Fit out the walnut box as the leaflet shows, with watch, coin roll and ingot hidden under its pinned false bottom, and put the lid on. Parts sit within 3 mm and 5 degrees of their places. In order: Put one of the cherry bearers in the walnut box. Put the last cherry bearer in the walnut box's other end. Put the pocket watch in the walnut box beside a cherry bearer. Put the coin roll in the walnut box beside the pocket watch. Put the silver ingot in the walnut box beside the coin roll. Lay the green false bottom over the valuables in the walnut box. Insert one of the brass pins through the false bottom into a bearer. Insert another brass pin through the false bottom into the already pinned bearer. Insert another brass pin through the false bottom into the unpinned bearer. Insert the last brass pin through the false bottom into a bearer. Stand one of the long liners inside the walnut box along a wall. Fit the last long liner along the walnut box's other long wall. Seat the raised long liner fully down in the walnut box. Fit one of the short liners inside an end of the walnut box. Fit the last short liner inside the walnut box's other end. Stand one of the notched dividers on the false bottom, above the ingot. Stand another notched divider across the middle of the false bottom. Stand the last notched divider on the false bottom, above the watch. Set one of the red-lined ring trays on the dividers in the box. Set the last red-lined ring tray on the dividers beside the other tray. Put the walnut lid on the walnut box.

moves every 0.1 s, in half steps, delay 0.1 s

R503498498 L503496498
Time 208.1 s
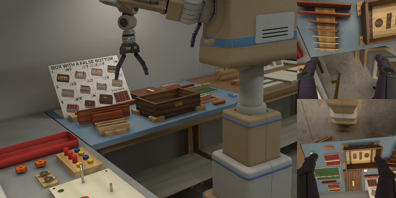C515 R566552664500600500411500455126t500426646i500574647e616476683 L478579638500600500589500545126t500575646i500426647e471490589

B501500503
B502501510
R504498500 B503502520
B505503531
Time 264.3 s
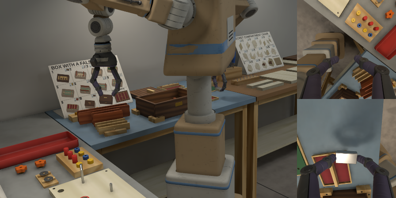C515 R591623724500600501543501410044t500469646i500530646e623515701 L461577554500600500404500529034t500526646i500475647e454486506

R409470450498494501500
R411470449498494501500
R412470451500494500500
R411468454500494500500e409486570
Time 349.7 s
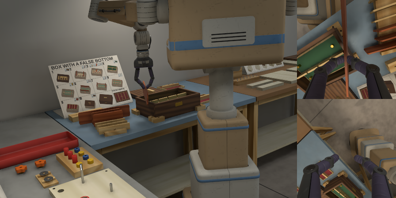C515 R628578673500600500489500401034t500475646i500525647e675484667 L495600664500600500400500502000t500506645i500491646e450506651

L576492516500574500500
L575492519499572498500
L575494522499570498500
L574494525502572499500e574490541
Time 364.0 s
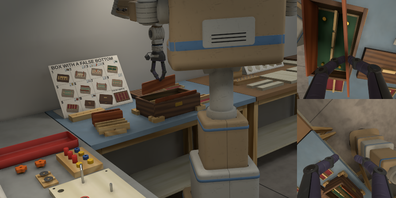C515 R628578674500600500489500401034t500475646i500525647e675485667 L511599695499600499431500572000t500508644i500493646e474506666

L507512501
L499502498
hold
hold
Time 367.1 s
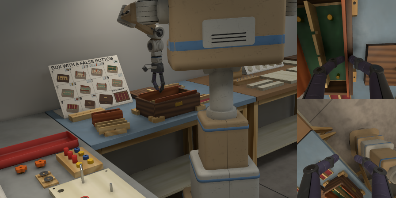C515 R628578673500600500489500401034t500475646i500525647e675485667 L508615701502600497444504583008t500513645i500488646e478515668

L499492498t500502501
L499484498
L504474491
L511466480503500501500e495474503
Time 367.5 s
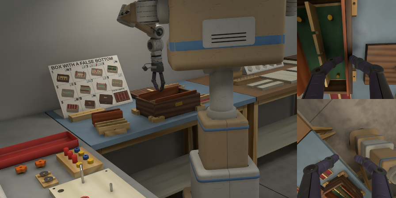C515 R628578673500600500489500401034t500475646i500525647e675485667 L508613701502600497444504583012t500514646i500486646e477514668

L524468461505500504500t500501500
L542480432508500507500
L555488415511500507500
L559492413511500507500
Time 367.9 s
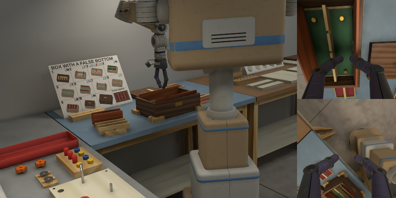C515 R628578673500600500489500401034t500475646i500525647e675485667 L515608690499600502444497583013t500515646i500486646e476510668

L559492413512500509500
L557492419511500507500e576494521
Re498502501 L548494431508500507500e582482518
L530494448506498506500e571484512
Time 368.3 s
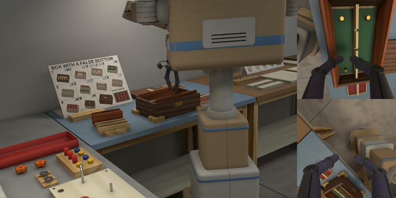C515 R628578673500600500489500401034t500475646i500525647e675485667 L528607673493599512445486582013t500515646i500486646e491509672

L517496469e544484505
L505498485e517494502
hold
hold
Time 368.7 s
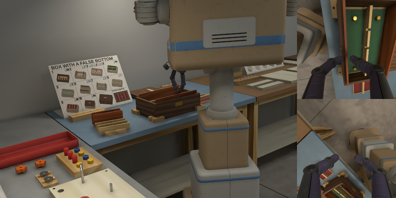C515 R628578673500600500489500401034t500475646i500525647e675485667 L531606667491599514445483582013t500515646i500486646e497507672

L499498498
hold
hold
L498498497
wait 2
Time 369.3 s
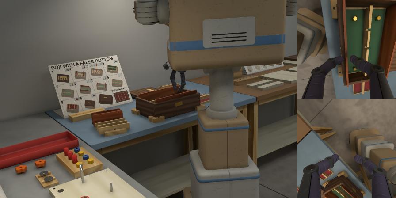C515 R628578673500600500489500401034t500475646i500525647e675485667 L531606667491599513445484582013t500515646i500486646e497507672

L498498497
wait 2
L497506499
L496516500
L496522500
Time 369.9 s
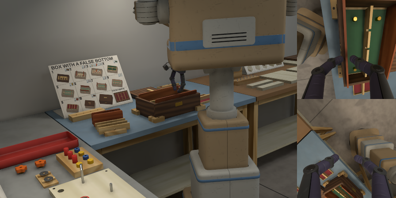C515 R628578673500600500489500401034t500475646i500525647e675485667 L530608667491599513445484582013t500515646i500486646e497509672

L497524502
L497522502
L497516499
L497506499
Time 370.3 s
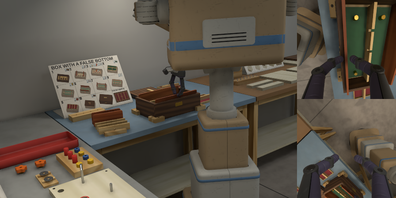C515 R628578673500600500489500401034t500475646i500525647e675485667 L530613668491599513445484582013t500515646i500486646e496512672

hold
hold
L500498496
Lt500496500i500504500
hold
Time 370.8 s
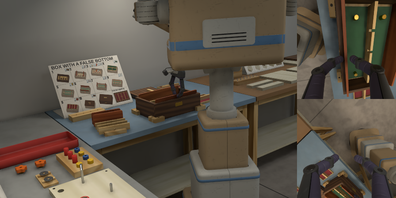C515 R628578673500600500489500401034t500475646i500525647e675485667 L530614668491599513445484582013t500515646i500486646e496513672

L499498498t500496500i500505500
Lt500496500i500505500
Lt500496500i500505500
Lt500497499i500506498
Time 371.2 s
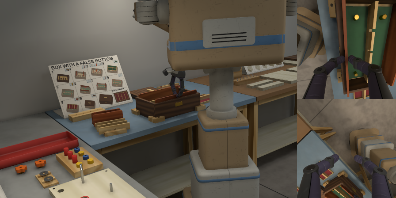C515 R628578673500600500489500401034t500475646i500525647e675485667 L530614668491599513445484582003t500510646i500490647e496513672

Lt500486493i500522488
Lt500476486i500535476
Lt500473482i500539470
Lt500473483i500539471
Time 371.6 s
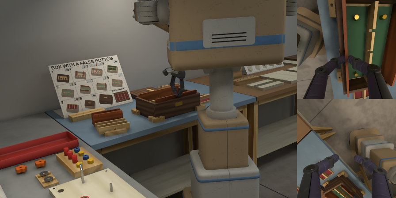C515 R628578673500600500489500401034t500475646i500525647e675485667 L530614668491599513445484582000t500508645i500492646e496513672

hold
L498496501494500497500
L497494502486500492500
L496494505484500488500
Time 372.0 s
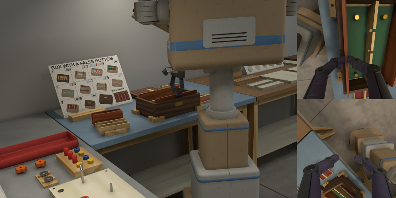C515 R628578673500600500489500401034t500475646i500525647e675485667 L530614668492599510444488582000t500508645i500492646e495513672

L495496503483502487500
L495498503484500488500
L496500500486500492500
L499502498
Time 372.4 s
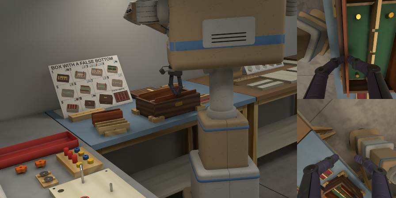C515 R628578673500600500489500401034t500475646i500525647e675485667 L529614669501600496444504583000t500508645i500492646e484513670

L501504497502500499500
L501504495506500503500
L501506495507500505500
hold
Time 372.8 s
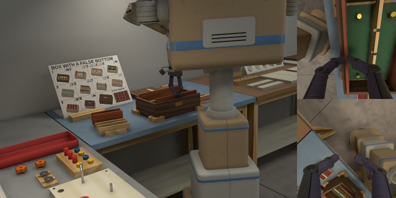C515 R628578673500600500489500401034t500475646i500525647e675485667 L530614669500600498444502583000t500508644i500492646e485514670

hold
hold
L497500499497500499500
L497496499494500497500
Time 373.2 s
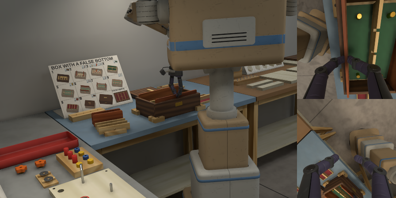C515 R628578673500600500489500401034t500475646i500525647e675485667 L530614669500600498444501583000t500508644i500492646e486514670

L497496502490500494500
L497496502487500494500
L497498499
L498500497496500498500
